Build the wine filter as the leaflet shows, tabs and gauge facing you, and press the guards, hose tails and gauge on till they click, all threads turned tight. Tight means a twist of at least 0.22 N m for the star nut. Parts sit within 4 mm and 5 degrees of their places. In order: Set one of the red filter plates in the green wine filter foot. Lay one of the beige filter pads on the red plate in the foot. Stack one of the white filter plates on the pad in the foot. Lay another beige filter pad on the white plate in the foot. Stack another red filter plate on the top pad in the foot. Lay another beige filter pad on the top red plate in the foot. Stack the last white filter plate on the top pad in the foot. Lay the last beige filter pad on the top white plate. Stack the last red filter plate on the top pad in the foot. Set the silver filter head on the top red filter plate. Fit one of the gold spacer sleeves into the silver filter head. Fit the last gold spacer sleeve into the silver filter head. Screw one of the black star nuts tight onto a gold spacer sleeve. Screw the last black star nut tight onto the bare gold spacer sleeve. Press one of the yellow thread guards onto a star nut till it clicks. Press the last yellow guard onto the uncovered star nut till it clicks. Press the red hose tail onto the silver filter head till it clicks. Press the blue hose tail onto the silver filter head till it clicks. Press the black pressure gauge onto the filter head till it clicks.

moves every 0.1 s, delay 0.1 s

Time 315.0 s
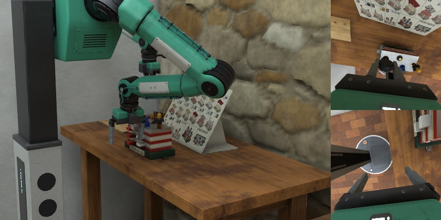C512 R465629709490598514585501553110e540558644 L483596792501600500554500416038e420506855

L511513455
L507515468
L503514482500500500500
L500512493
L499511499
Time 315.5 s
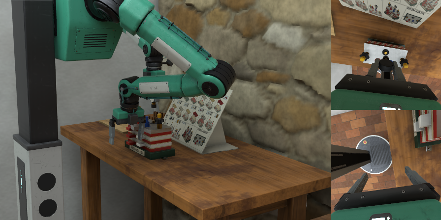C512 R465629709490598515585501553110e540558644 L488603774500600500553500415038e439513847

L499510500
L499510500
L499507500
L499504499
L499501499
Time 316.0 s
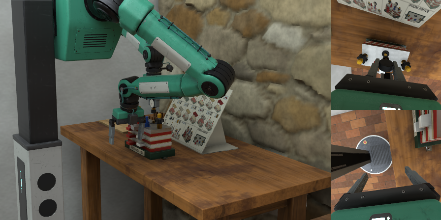C512 R465629709490598514585501553110e540558644 L488608775500600500553500415038e439516846

hold
hold
hold
hold
L499499500
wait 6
L497504498502500496500
L495509497505500493500
